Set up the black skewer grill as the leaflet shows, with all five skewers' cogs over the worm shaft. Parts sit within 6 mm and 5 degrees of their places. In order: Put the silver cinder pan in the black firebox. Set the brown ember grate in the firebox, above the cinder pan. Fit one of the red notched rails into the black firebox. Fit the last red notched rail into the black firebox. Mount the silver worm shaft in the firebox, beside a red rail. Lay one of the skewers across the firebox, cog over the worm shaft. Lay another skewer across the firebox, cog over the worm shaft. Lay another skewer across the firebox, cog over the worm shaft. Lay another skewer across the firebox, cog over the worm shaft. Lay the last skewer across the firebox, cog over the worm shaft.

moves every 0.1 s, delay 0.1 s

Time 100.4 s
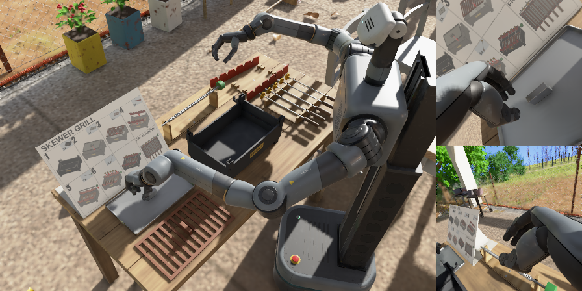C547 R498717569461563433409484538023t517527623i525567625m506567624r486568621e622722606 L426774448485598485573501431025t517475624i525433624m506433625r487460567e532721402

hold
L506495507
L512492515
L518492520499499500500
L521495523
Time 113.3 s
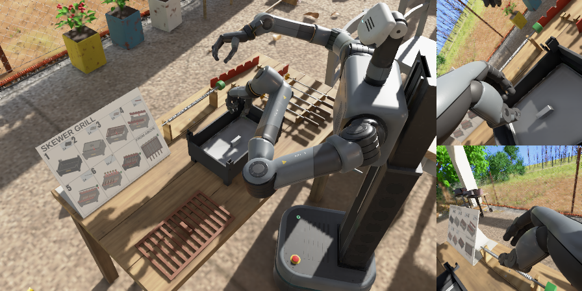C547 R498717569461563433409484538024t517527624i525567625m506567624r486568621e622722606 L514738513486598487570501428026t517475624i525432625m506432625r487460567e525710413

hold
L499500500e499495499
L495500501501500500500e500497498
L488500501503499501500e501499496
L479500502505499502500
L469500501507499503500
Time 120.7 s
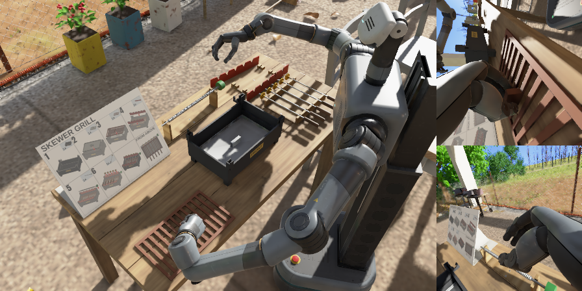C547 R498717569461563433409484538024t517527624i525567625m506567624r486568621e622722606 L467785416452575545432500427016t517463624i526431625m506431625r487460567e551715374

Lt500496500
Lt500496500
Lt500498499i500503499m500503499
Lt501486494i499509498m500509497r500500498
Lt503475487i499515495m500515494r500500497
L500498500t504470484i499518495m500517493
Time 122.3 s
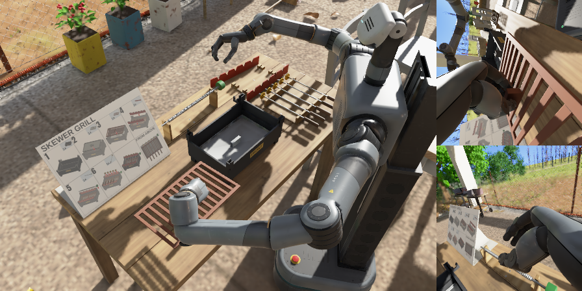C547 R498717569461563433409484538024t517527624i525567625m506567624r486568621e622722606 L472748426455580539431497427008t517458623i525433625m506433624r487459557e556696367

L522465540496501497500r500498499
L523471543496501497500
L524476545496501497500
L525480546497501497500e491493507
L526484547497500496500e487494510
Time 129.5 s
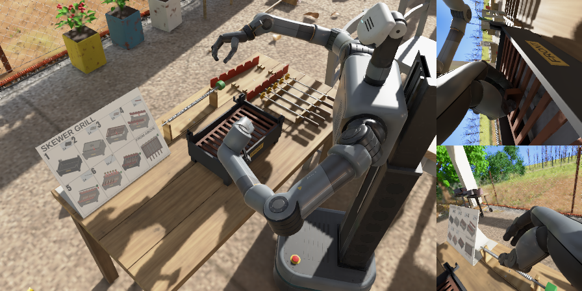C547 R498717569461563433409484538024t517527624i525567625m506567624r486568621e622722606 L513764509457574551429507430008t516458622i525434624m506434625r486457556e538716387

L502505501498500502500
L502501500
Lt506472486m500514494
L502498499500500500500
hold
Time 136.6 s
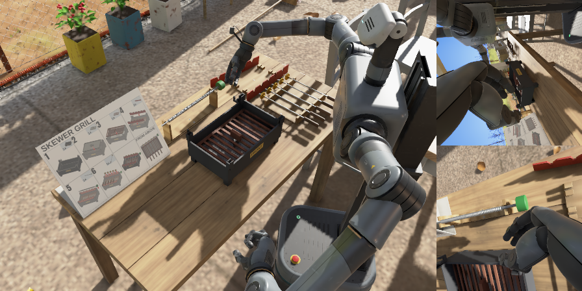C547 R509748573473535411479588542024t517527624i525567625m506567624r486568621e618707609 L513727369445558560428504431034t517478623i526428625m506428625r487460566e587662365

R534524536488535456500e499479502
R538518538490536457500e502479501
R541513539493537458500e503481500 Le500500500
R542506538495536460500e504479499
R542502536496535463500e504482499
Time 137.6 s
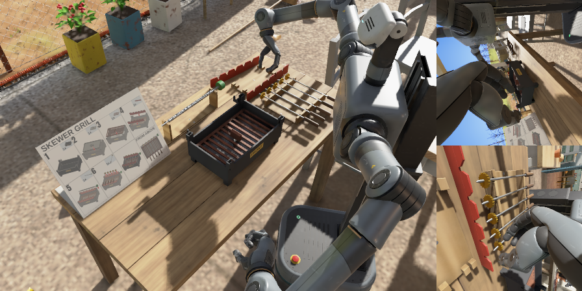C547 R549759613456578455585520451024t517527624i525567625m506567624r486568621e621687609 L513727369445558560428504431034t517478623i526428625m506428625r487460566e587662365

R519492512499514486500
R513495508499509491500
R507498504499505495500
hold
R500500500
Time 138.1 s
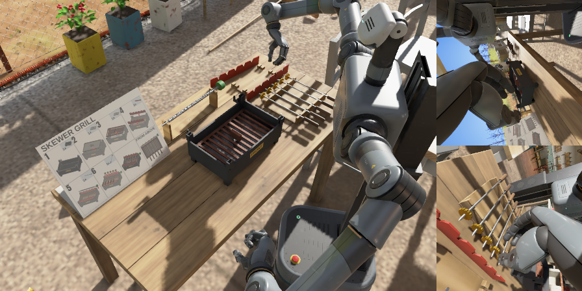C547 R559756619466586463573500432024t517527624i525567625m506567624r486568621e623684609 L513727369445558560428504431034t517478623i526428625m506428625r487460566e587662365

hold
hold
R499510500
R498521500
R497531501501499501500
R496537501
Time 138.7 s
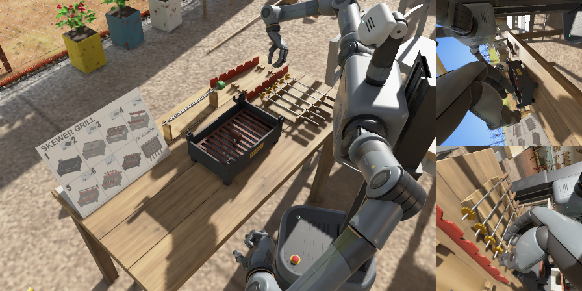C547 R559761619466586463573500432024t517527624i525567625m506567624r486568621e622687609 L513727369445558560428504431034t517478623i526428625m506428625r487460566e587662365

R496537499
R496533497
R496528496 L500500500
R495524495
R496519496
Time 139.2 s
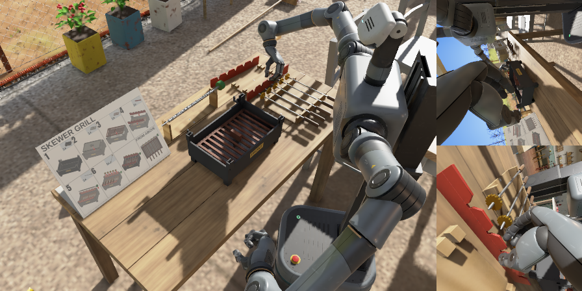C547 R556779618465586463574501432024t517527624i525567625m506567624r486568621e617697610 L513727369445558560428504431034t517478623i526428625m506428625r487460566e587662365

R498514497
R499507498
Re498497500
R500500500
hold
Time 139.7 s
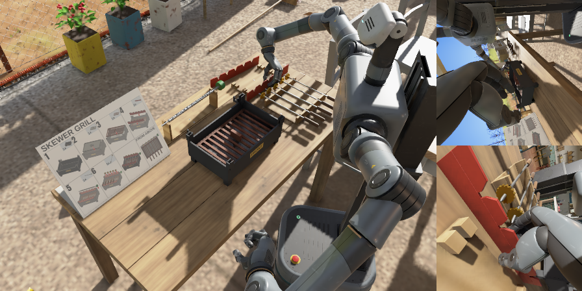C547 R555785617465586464573501432024t517527624i525567625m506567624r486568621e615701610 L513727369445558560428504431034t517478623i526428625m506428625r487460566e587662365

hold
Rt500503500i500497500m500498500r500497500
Rt500505500i500495500m500496500r500494500
Rt500505500m500496500
Rt500505500i500495500m500496500r501494500
Rt500504500i500495500m500496500r501494500
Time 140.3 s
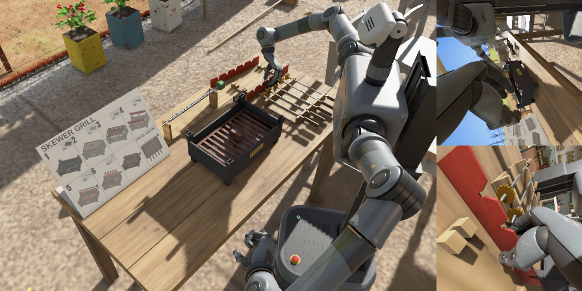C547 R555785617465586464573501432016t517530624i525563625m506564624r486563621e615700610 L513727369445558560428504431034t517478623i526428625m506428625r487460566e587662365

Rt500504500i500495500m500496500r501494500
Rt500504500i499495500m500496500r501494500
Rt500504500i499495500m500495500r501494500
Rt500505500i499494500m500495500
Rt500503500m500495500
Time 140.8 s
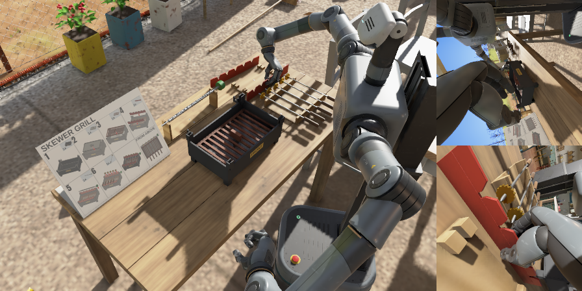C547 R555785617465586464573501432004t517536624i524556625m506558624r487554622e615700610 L513727369445558560428504431034t517478623i526428625m506428625r487460566e587662365

Rt500500499i500499499m500495500r500499499
Rt501508497i500494497m500499499r500497499
Rt503522492i499488495m500497498r500496498
Rt504533485i498482492m500494496r500496498
R500498500t505535483i498480491m500493496r500495498
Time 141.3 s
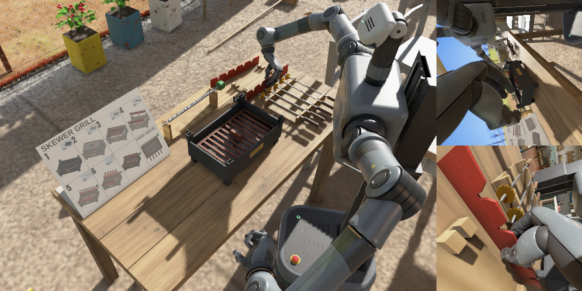C547 R555785617465586464573501432000t517537624i524553625m506553624r487552621e615700610 L513727369445558560428504431034t517478623i526428625m506428625r487460566e587662365

R500490500m500492496
R500480500i498479490r500494497
R500468500
R501459499
R500452495
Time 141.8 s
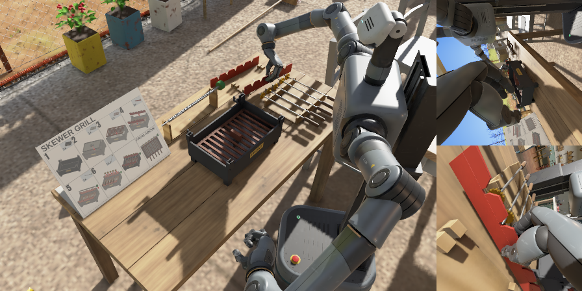C547 R555778617465587464573501432000t517539623i524554625m506553624r487551621e617696610 L513727370445558560428504431034t517478623i526428625m506428625r487460566e587662365

R499450490
R496452481499499500500
R495456472
R493462465500499500500
R492469459500499500500
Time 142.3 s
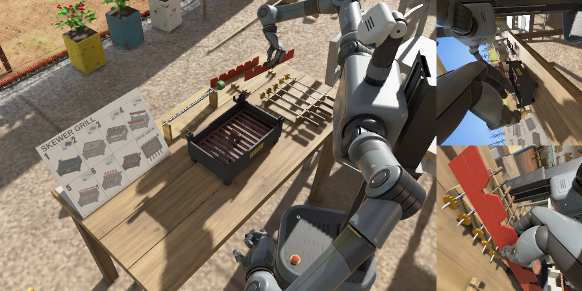C547 R554753609466586463574501433000t517539623i524554625m506553624r487551620e624682608 L513727369445558560428504431034t517478623i526428625m506428625r487460566e587662365

R491475455499499500500
R490479453499499500500
R490484452499498500500
R490487450
R490490449499499501500
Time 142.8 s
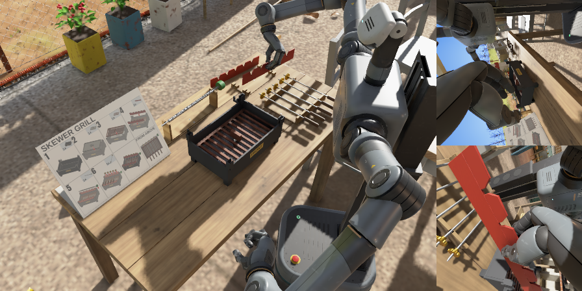C547 R549740584467587463576501434000t517539623i524554625m506553624r487551620e626675606 L513727369445558560428504431034t517478623i526428625m506428625r487460566e587662365

R490492449499499501500
R490494449499499500500
R489496449499498500500
R489498449e477517505
R489499449
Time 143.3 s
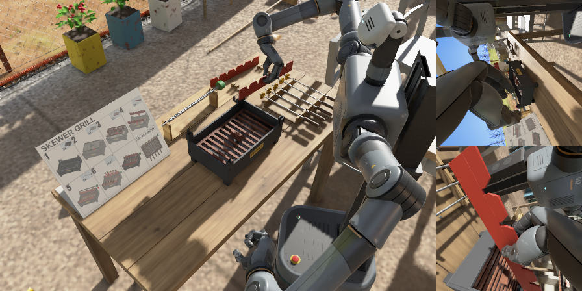C547 R544737556467586462577501436000t517539623i524554625m506553624r487551620e620681608 L513727369445558560428504431034t517478623i526428625m506428625r487460566e587662365

R490500449499499500500t505532484i498477489m500493496r500496498
R490502449
R490503449499499501500
R489504450498499501500
R489505450
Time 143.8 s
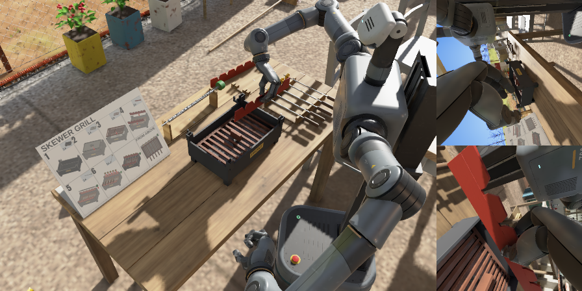C547 R538738527468586461578501438000t517539623i524554625m506553624r487551620e602693608 L513727369445558560428504431034t517478623i526428625m506428625r487460566e587662365

R490505450499499500500e458514486
R490507452
R491508456500499501500
R493508466
R496506478
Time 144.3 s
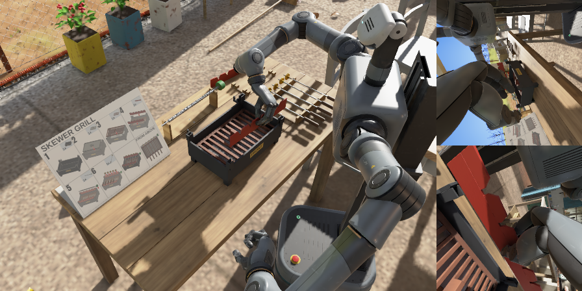C547 R533742501469586459580500439000t517539623i524554625m506553624r487551620e580701600 L513727369445558560428504431034t517478623i526428625m506428625r487460566e587663365

R498504491
R500500498499500500500
R501499501 L500499501
L500500500
R500499500
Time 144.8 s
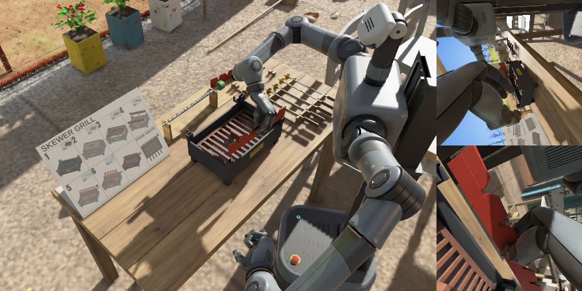C547 R532744495469586459580500440000t517539623i524554625m506553624r487551620e575703597 L513727369445558560428504431034t517478623i526428625m506428625r487460566e587663365

hold
R500501500501499500500
R499504500503498499500
R498509500504498498500
R499513500504499498500
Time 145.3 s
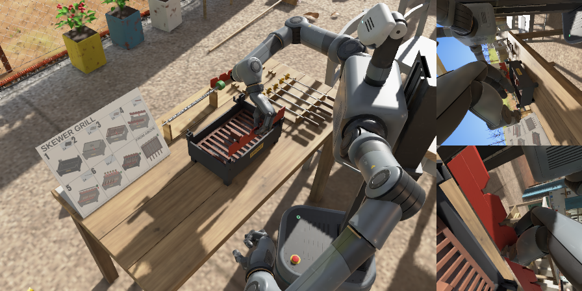C547 R532745495470586460581500441000t517539623i524554625m506553624r487551620e574704596 L513727369445558560428504431034t517478623i526428625m506428625r487460566e587663365

R500514500
R500513500501499500500
R500512501
R500510500
R500508500
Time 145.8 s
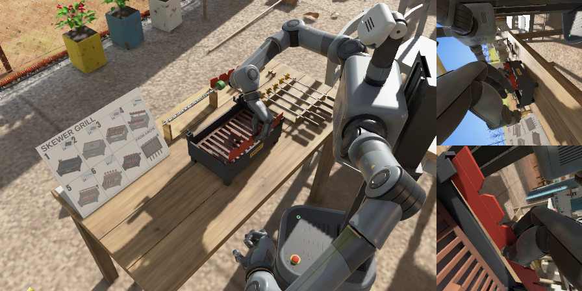C547 R531753495472588463582502442000t517539623i524554625m506553623r487551620e572706594 L513727369445558560428504431034t517478623i526428625m506428625r487460566e587663365

R500510500
R500508499
hold
hold
hold
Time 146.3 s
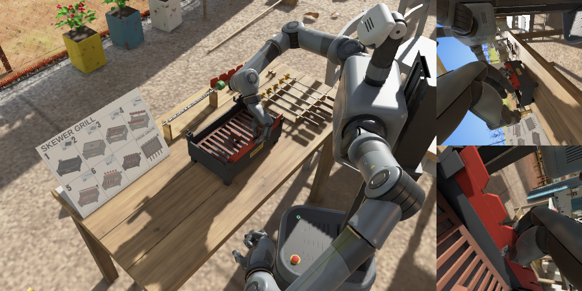C547 R531756495472588463582501442000t517539623i524554625m506553624r487551620e572707594 L513727369445558560428504431034t517478623i526428625m506428625r487460566e587663365

R500500500
R500501500t502517494i499488495m500497499r500498499
Rt500499500i500499500m500499500r500500501
R500501500i500501500m500501500r500501500
Rt500499500i500502500m500502500r500502500
Rt500499500i500502500m500503500r500503500
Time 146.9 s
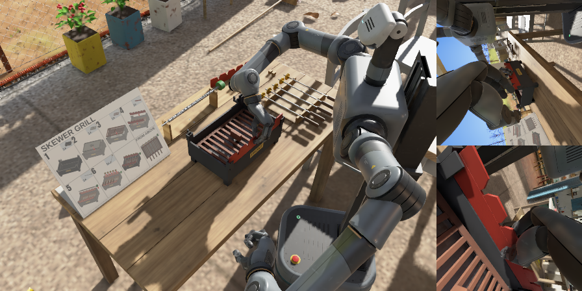C547 R532756495472588463582502442002t517537624i524555626m506554624r487552621e572707594 L513727369445558560428504431034t517478623i526428625m506428625r487460566e587663365

Rt500498500i500503500m500503500r500503500
Rt500492499i501513500m500509500r499510500
Rt500489499m500511500
Rt500492500i501508499r499509500
Rr499507500
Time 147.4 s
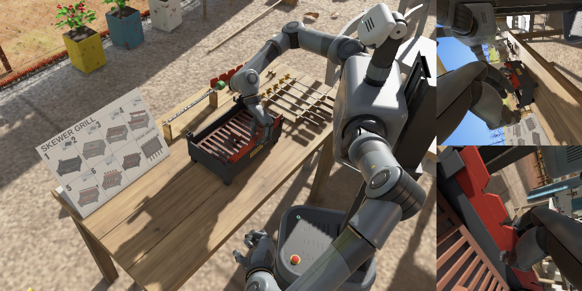C547 R531757495472588463582502442021t517529623i525567626m506564624r486562621e572708594 L513727369445558560428504431034t517478623i526428625m506428625r487460566e587663365

hold
Rm500500501
R500494501
R501483501
R502474502
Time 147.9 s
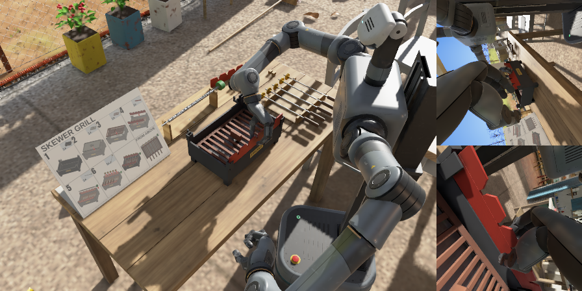C547 R531755495472588463582502442025t517526624i525567625m506567625r486567621e572707594 L513727369445558560428504431034t517478623i526428625m506428625r487460566e587663365

R503468503
R502468502
R501473501
R500482501
hold
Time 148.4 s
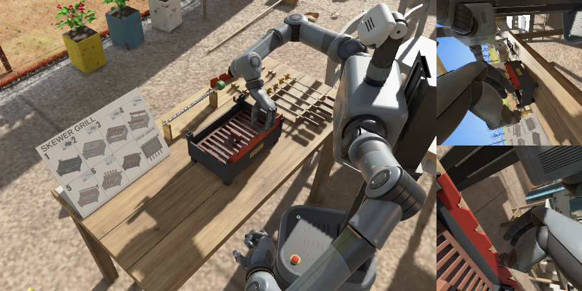C547 R532739496472588463582502442024t517526624i525567625m506567625r486567621e573701595 L513727369445558560428504431034t517478623i526428625m506428625r487460566e587663365

R500499500
hold
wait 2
R498500500499500501500
R495500502498499504500
R492500504497498506500
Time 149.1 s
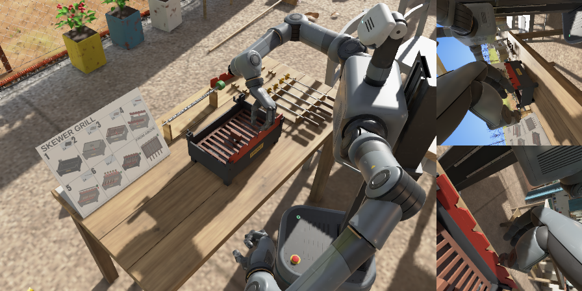C547 R532738496471588462582502443024t517526624i525567625m506567625r486567621e573700595 L513727369445558560428504431034t517478623i526428625m506428625r487460566e587663365

R489501505496497508500
R485501507495497510500
R481501510495497513500
R478502513495496515500
R476502515495495518500e512510506
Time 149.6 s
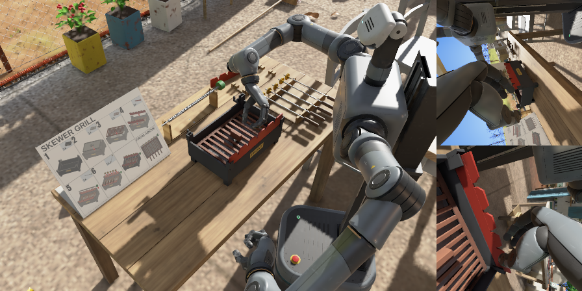C547 R523738500457577453584514447024t517526624i525567625m506567625r486567621e576702598 L513727369445558560428504431034t517478623i526428625m506428625r487460566e587663365

R474502519495495520500e514513506
R472502523496495522500e516512507
R471503527498495524500e517511507
R471503532500495526500e519511507
R472503537502495528500
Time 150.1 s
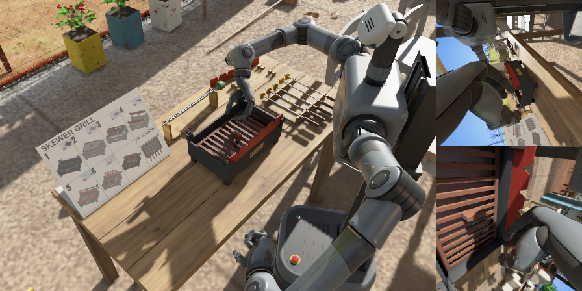C547 R507739511436551442577543453024t517526624i525567625m506567625r486567621e584708601 L513727369445558560428505431034t517478623i526428625m506428625r487460566e587663365

R474504541504494529500
R476505546508494529500e524508507
R479505550511494529500e524508506
R482505553514493529500e526507506
R486506556517492529500e525505505
